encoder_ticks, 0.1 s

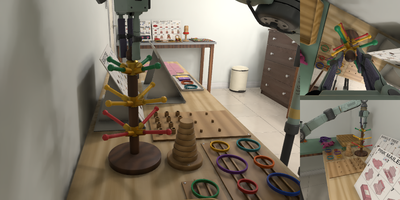R joints 1 115 83 49 74 111 -47, 769 -296 308, 0 -1 -100, -13 -99 1, 36. Torso joints 613. Base. Camera 1105 224 399, -57 -75 -34, -80 60 0
2061,3354,2996,2610,2891,3306,1510,36,613,0,0,2048

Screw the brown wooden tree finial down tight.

2058,3364,3017,2614,2871,3294,1182,36,613,0,0,2048
